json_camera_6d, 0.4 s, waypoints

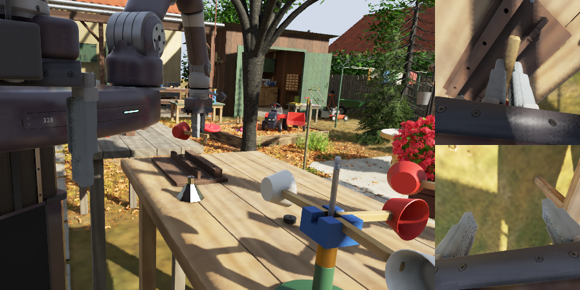R -160 27 260, -5 98 20, 77 -9 63, 94. L -68 -39 1147, -4 98 20, -62 13 -77, 11. Base. Camera 349, 5 -98 -21
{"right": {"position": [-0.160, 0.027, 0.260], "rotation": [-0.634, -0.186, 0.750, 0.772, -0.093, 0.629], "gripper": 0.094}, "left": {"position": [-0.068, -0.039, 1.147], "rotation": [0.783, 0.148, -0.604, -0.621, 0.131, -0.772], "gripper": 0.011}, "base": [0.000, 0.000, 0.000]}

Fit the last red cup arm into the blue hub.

{"right": {"position": [-0.160, 0.027, 0.260], "rotation": [-0.634, -0.186, 0.750, 0.772, -0.094, 0.629], "gripper": 0.094}, "left": {"position": [-0.025, -0.042, 1.043], "rotation": [0.247, 0.180, -0.952, -0.968, 0.000, -0.251], "gripper": 0.000}, "base": [0.000, 0.000, 0.000]}
